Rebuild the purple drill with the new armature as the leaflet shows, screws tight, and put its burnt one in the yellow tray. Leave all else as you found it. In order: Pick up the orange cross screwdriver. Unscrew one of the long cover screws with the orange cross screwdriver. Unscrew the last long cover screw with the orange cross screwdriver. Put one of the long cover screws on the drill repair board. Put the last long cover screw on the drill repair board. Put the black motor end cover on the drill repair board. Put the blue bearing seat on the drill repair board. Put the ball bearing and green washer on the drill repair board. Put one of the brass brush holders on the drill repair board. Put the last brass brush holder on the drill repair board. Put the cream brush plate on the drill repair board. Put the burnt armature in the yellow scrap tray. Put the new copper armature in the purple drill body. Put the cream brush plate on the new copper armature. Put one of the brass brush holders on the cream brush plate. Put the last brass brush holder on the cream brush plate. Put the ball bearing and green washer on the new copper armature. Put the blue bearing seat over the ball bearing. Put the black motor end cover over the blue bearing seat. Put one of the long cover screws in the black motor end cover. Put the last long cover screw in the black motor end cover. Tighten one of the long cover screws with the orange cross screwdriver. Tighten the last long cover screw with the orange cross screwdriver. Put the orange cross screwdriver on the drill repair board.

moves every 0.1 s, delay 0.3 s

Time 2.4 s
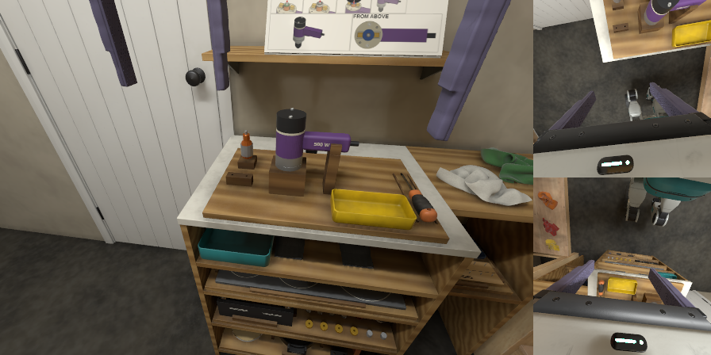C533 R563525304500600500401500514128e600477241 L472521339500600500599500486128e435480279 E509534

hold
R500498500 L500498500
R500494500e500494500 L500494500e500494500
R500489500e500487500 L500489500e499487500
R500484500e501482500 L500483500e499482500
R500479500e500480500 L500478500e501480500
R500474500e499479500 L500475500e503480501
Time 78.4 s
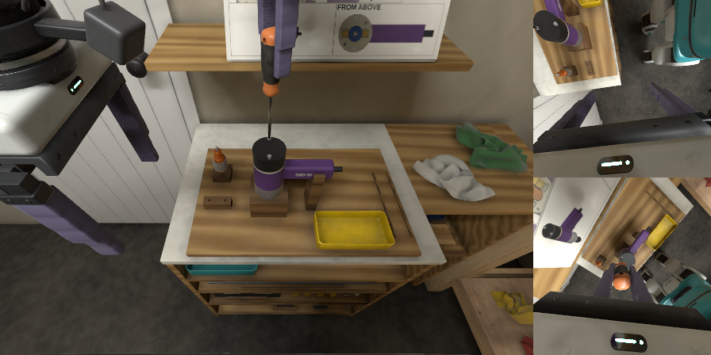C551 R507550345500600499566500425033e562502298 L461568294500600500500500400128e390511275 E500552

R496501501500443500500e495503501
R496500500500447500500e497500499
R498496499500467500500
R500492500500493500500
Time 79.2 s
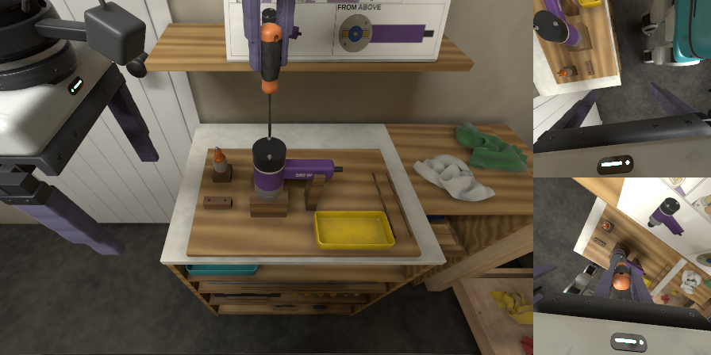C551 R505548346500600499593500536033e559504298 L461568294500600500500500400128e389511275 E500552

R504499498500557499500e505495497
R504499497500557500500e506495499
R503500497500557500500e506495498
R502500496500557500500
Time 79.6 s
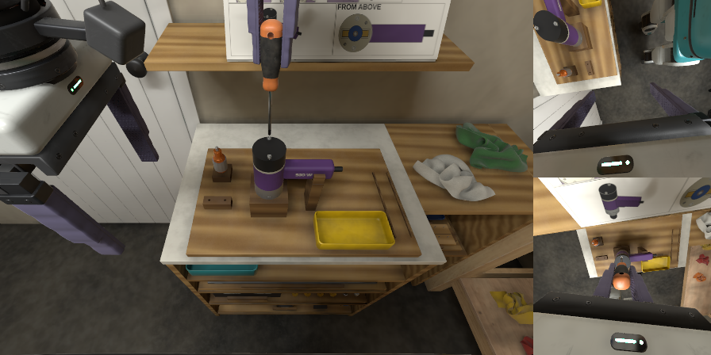C551 R507548345500600500588500453033e561501298 L461568294500600500500500400128e389511275 E500552

R501500495500557500500e504494497
R500500495500557500500e502492496
R500499496499558500500e501492496
R499499496499558500500e500493496
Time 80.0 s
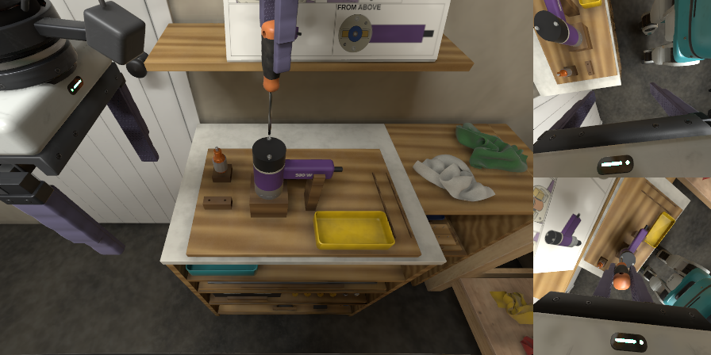C551 R508548344500600500520500402033e564499297 L461568294500600500500500400128e389511275 E500552

R497500496500557500500e499493496
R496500497500557500500e497493496
R496499498500557500500e496493496
R496499499500557500500e495493495
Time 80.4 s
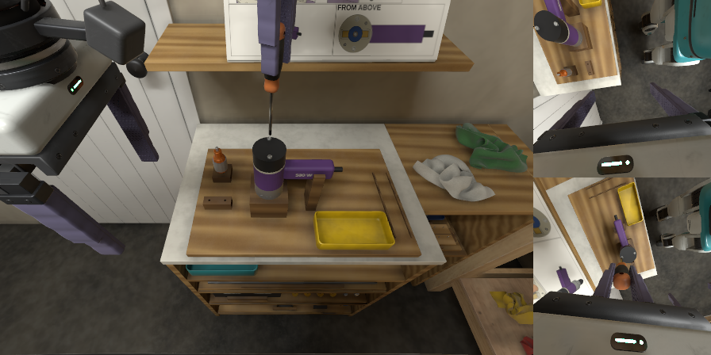C551 R508548342500600500436500423033e564496295 L461568294500600500500500400128e389511275 E500552

R496500499500558500500e493493495
R495500500500558500500e493494496
R496499502500557500500e492494496
R497500503500557500500e491495496
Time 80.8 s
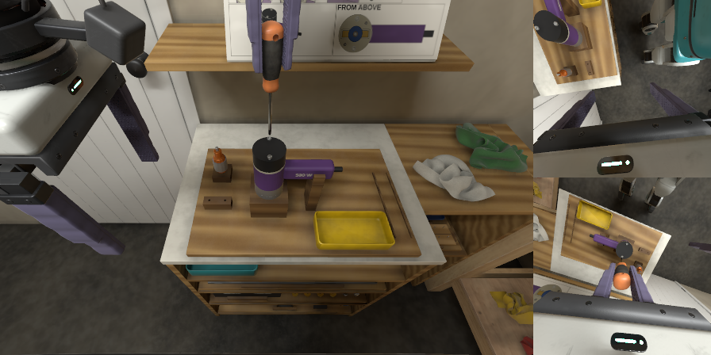C551 R506548341500600500400500500033e561493293 L461568294500600500500500400128e389511275 E500552

R497500503500557500500
R497500504501553500500
R498500502501533500500
hold
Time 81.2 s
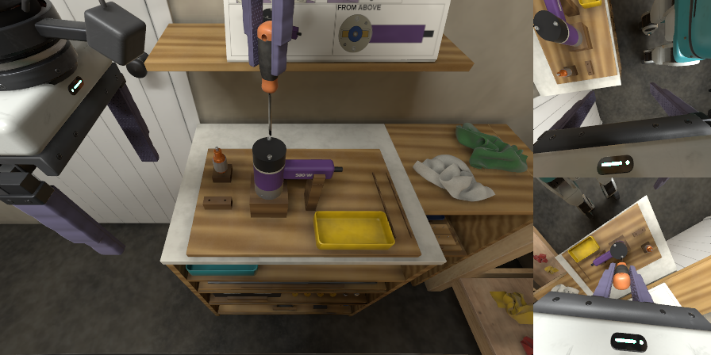C551 R504548342500600499437501578033e558491291 L461568294500600500500500400128e389511275 E500552

R501499500500502500500
hold
hold
R500505500e500499499
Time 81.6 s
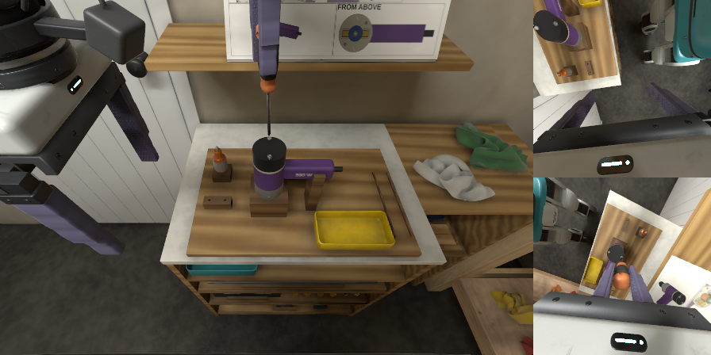C551 R503548343500600500473500596033e557490291 L461568294500600500500500400128e389511275 E500552

R500509499500495500500e502500500
R501506498500475500500e505502502
R502502497500454500500e508504504
R503501497500445500500
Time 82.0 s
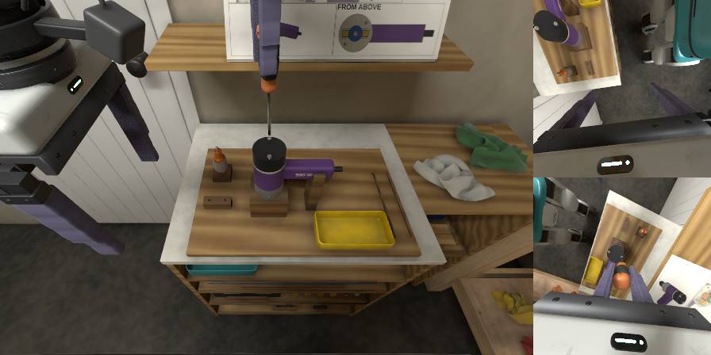C551 R504549343500600500473500596033e557490291 L461568294500600500500500400128e389511275 E500552

R504501498499443500500e509506505
R505501499499442500500e507506505
R505501499500442499500e507507504
R505501500500443499500e505507504
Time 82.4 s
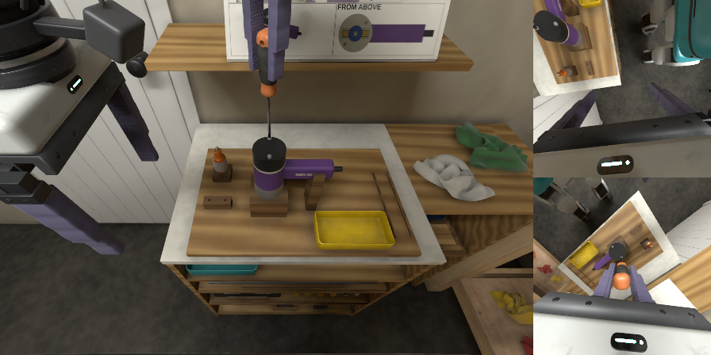C551 R504550342500600500417500556033e561492293 L461568294500600500500500400128e389511275 E500552

R505501501500443500500e505507505
R505501502500443500500e504508506
R504501503500443499500e502508504
R503501504500443499500e499508504
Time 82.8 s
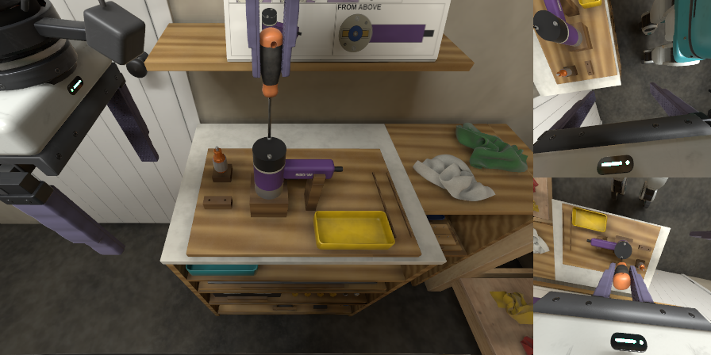C551 R506550341500600500404500471033e564495295 L461568294500600500500500400128e389511275 E500552

R502501504500443499500e498508504
R501501504500442499500e498508503
R500501504501442500500e498505503
R499501504500443500500e496506503
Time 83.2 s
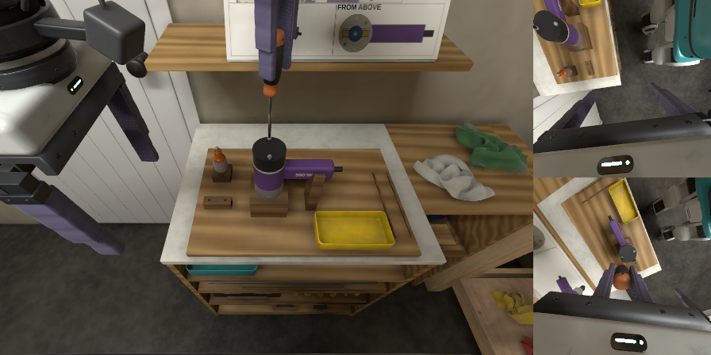C551 R508550343499600499462499408033e565499297 L461568294500600500500500400128e390511275 E500552

R498501504500443499500e494507503
R497501504500442500500e494506502
R497501503500442500500e495505501
R496501502501443500500
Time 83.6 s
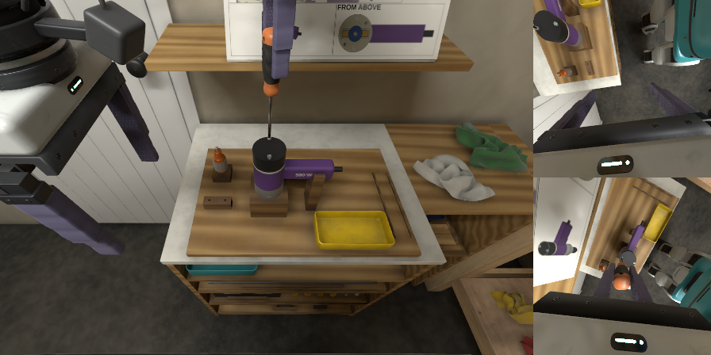C551 R508550345500600499548500412033e563502298 L461568294500600500500500400128e389511275 E500552

R496501501501443500500
R496501501500442500500e495504501
R496500500500446500500e495501500
R497496499500467500500
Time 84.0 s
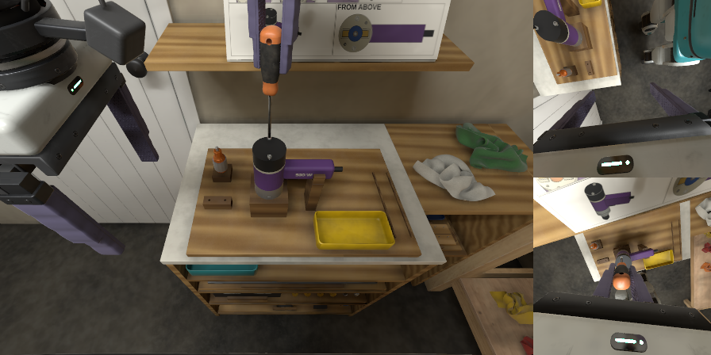C551 R506550346500600500598500481033e561504299 L461568294500600500500500400128e390511275 E500552

R499492500500493500500
R502493500500523500500
R504498500500547500500
R504500500500556500500e505495499
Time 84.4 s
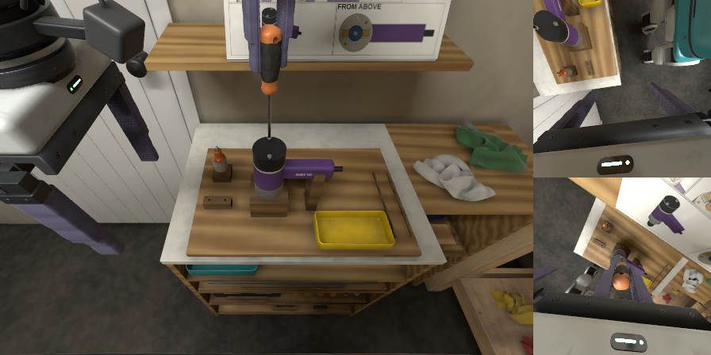C551 R505549345500600499591500542033e559504298 L461568294500600500500500400128e390511275 E500552

R504500500500557499500e503493497
R504499498500557499500e505494497
R503499497500557500500e507495497
R503500497500557500500
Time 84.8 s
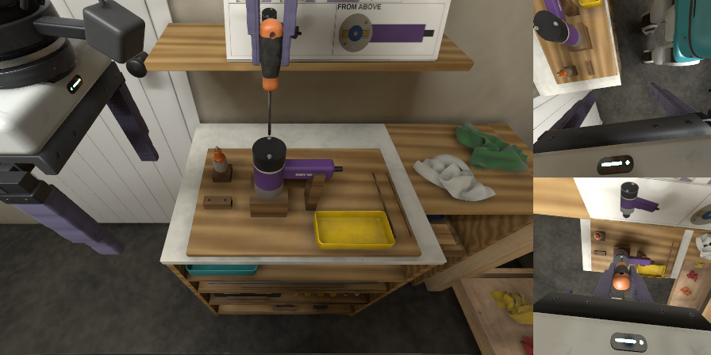C551 R506548346500600500597500474033e560502298 L461568294500600500500500400128e389511275 E500552

R502500496500557500500
R501499496500558500500e504493497
R501499495499558500500e502491496
R500500496499557500500e501493496
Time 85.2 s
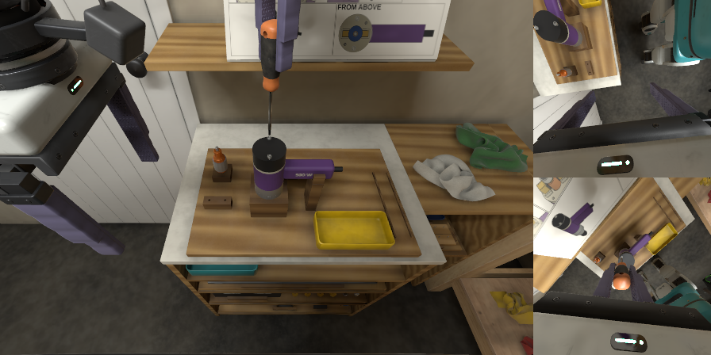C551 R508548344500600500541500409033e563500297 L461568294500600500500500400128e389511275 E500552

R498500496500557500500e500493496
R497500496500557499500e499493495
R497499497500557500500e498493496
R496499498500558500500
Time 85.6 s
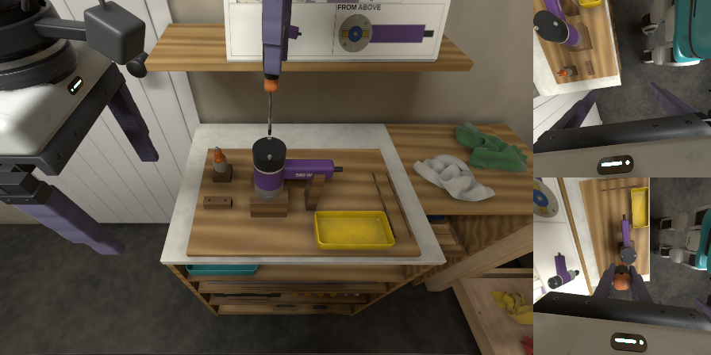C551 R508548343500600500455500411033e564497295 L461568294500600500500500400128e389511275 E500552

R496500499500558500500
R496500500500557500500e494492495
R495500500500557500500e493491494
R496499501500557500500e492493495
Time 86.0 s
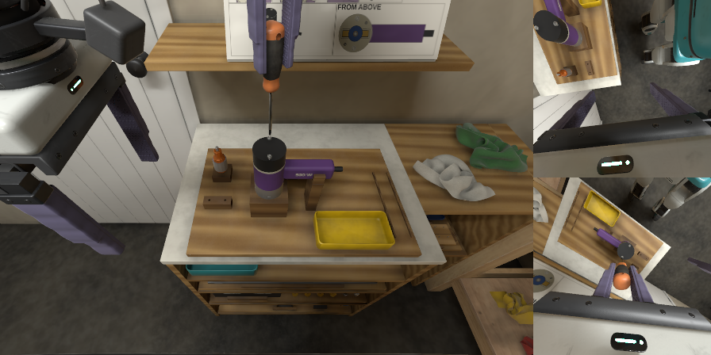C551 R506548341500600500402500479033e562494294 L461568294500600500500500400128e389511275 E500552

R496500502500557500500e492495496
R497500503501558500500e492495496
R498499504501554500500
R499499502500532500500
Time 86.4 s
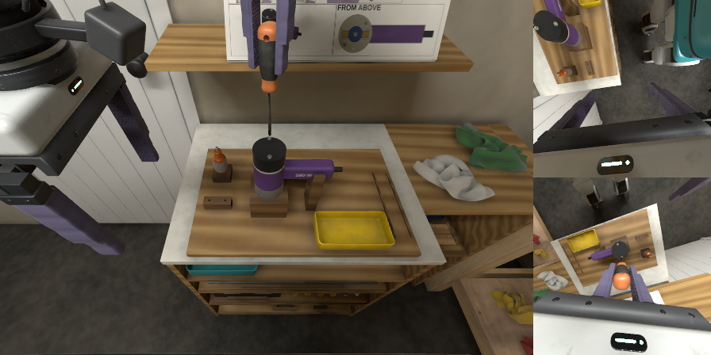C551 R504548342500600499421501562033e559491292 L461568294500600500500500400128e389511275 E500552

R500499501500511500500
hold
R500500500
R500501500
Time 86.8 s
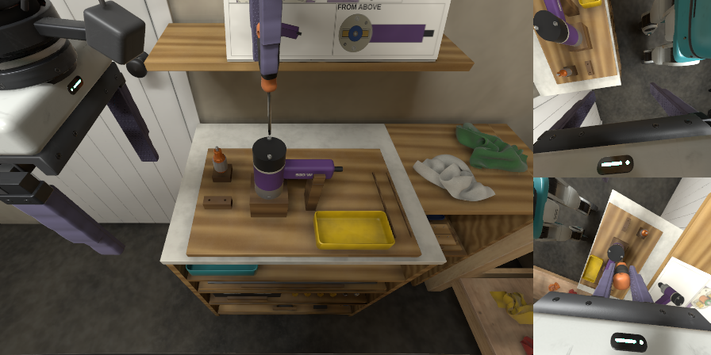C551 R504548343500600500473500596033e557490291 L461568294500600500500500400128e390511275 E500552

R500505500
R500508500500496500500
R501506498500475500500e506501502
R502502497500453500500e508502502
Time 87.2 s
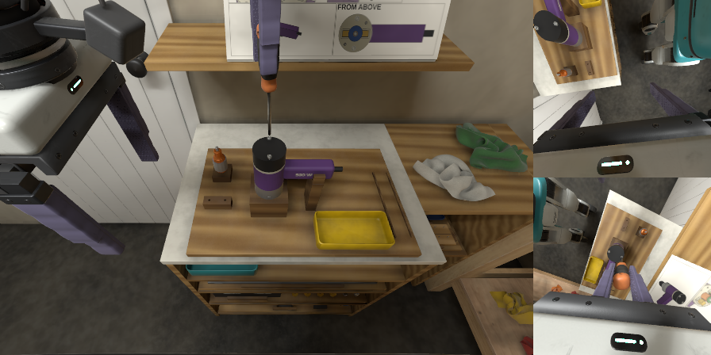C551 R504549343500600500473500596033e557491291 L461568294500600500500500400128e389511275 E500552

R503501497500444500500
R504501498500443500500
R505501499500443500500e508506505
R505501499500443500500e507505504
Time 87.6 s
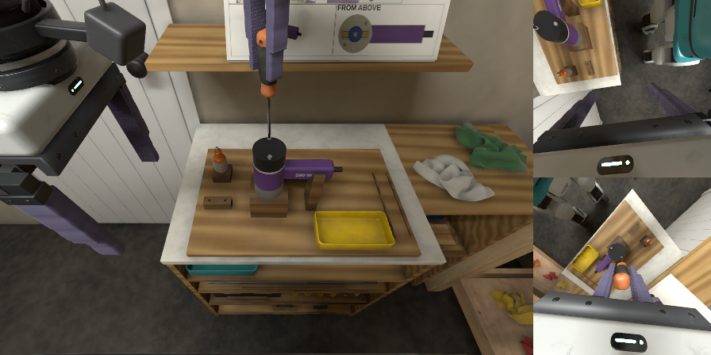C551 R504550342500600500423500564033e560492292 L461568294500600500500500400128e389511275 E500552

R504501500500443499500e505506504
R504501501500443499500e503507504
R505501502500443500500e505508505
R504501503500443500500e503508505
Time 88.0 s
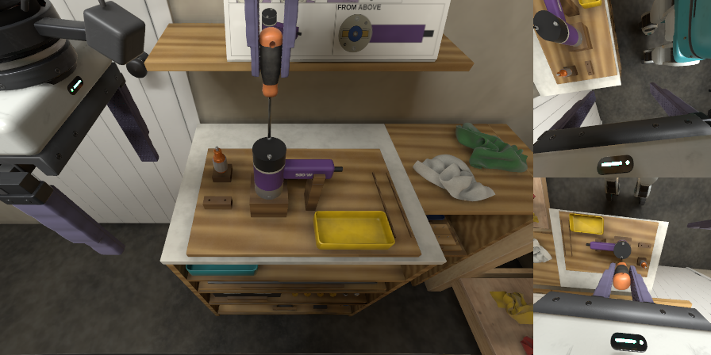C551 R506550341500600500402500482033e564495294 L461568294500600500500500400128e389511275 E500552

R503501504500442500500e500507504
R502501504500442499500e499507503
R501501504501443499500e498507504
R500501505500443500500e497507503
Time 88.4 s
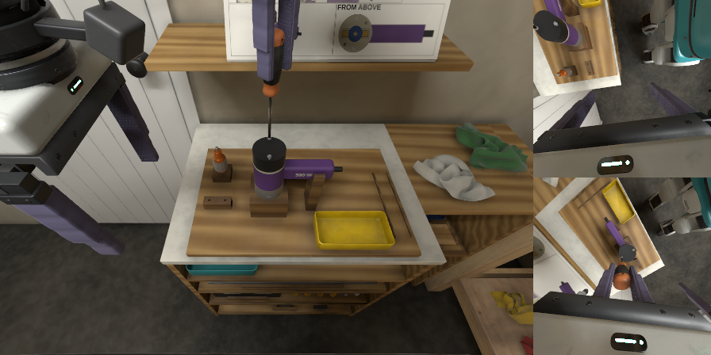C551 R508550342499600500452499412033e565498296 L461568294500600500500500400128e389511275 E500552

R500501505500443500500e495506504
R498501504501443500500e496506503
R497501503501442500500e495506503
R497501503500442500500
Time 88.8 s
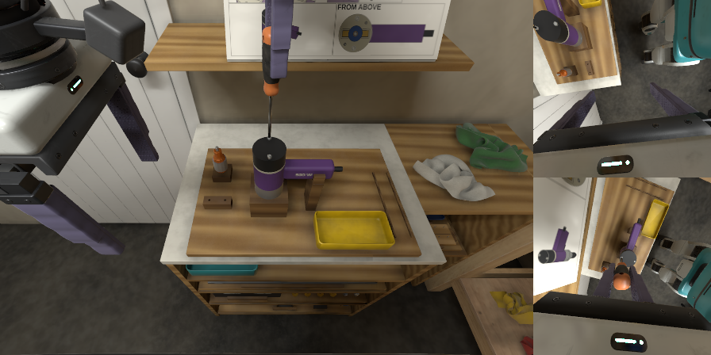C551 R508550344499600499538500407033e564501298 L461568294500600500500500400128e389511275 E500552

R496501503500443500500
R496501502500443500500e494503501
R496501500501443500500e497501501
R496500499501447500500e497502501
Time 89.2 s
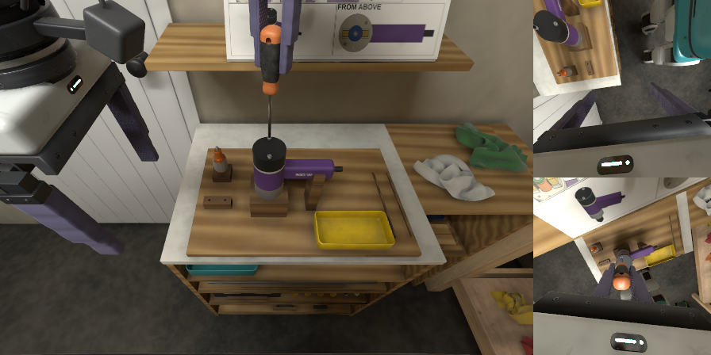C551 R506550346500600499596500471033e561504299 L461568294500600500500500400128e389511275 E500552

R498496500500467500500e495500500
R500492501500493500500e495496499
R501493500501523500500e499495499
R503498500500546500500e502496498
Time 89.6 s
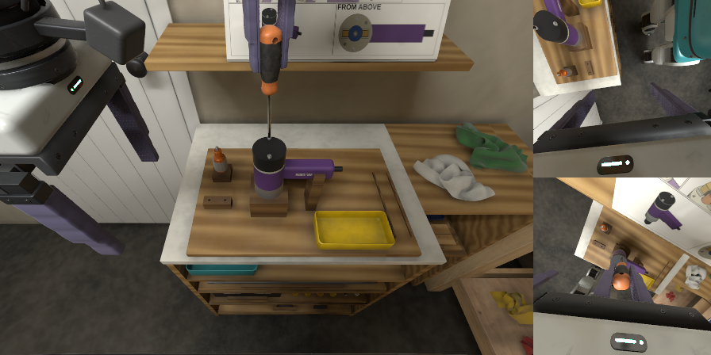C551 R505549345500600499591500542033e559505299 L461568294500600500500500400128e390511275 E500552

R505500500500556500500
R505499500500557500500
R504499498500557500500e505495499
R503500497500557500500e505493498
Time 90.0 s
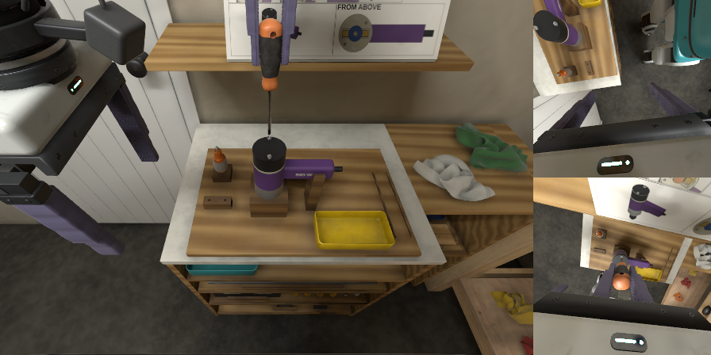C551 R506548346500600500599500485033e560503298 L461568294500600500500500400128e389511275 E500552

R503500496499557500500
R502500496499557500500e504494497
R501500496500557500500e503492496
R500499495500558499500e503493495
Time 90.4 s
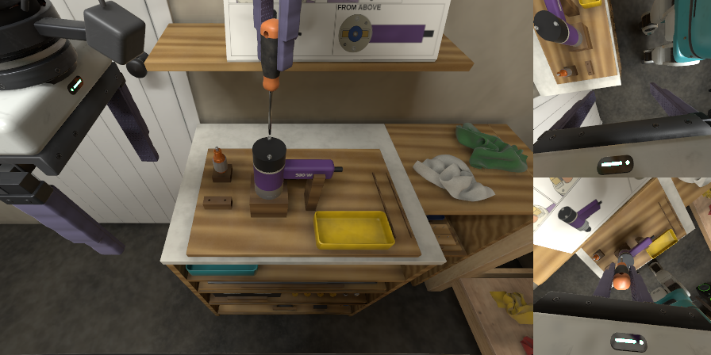C551 R508548345500600500551500414033e563501298 L461568294500600500500500400128e389511275 E500552

R499499495499558500500e502494496
R499499496500557500500e501494497
R498500497500557500500e500494496
R497500497500557500500
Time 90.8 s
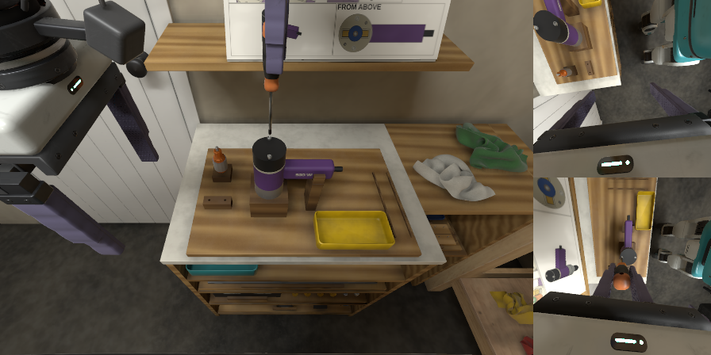C551 R508548343500600500465500406033e564498296 L461568294500600500500500400128e389511275 E500552

R496500498500558500500e496493496
R495500498500558500500e495492495
R495499499500557500500e494493495
R496500501500557500500e493494496
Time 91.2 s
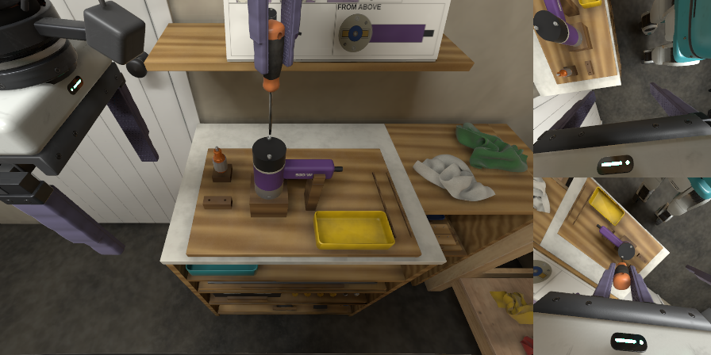C551 R507548341500600500405500468033e563495294 L461568294500600500500500400128e389511275 E500552

R496499502500557501500e493494496
R496500502500557501500e493494495
R497500503500558500500
R498499504501554500500
